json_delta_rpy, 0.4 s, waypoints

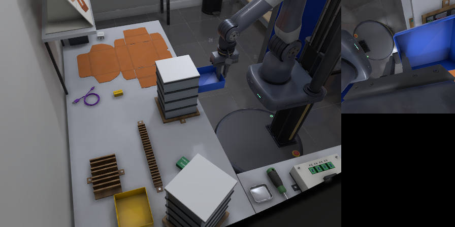R 376 46 146, 0 1 -100, 100 3 0, 20. Base. Camera 828 901 969, -16 -64 -76, -97 25 -1

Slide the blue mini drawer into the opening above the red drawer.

{"arm": {"position": {"x": 18.9, "y": -2.0, "z": 1.9}, "rotation": {"roll": -0.3, "pitch": 0.4, "yaw": 0.5}, "grip": 0.00}}
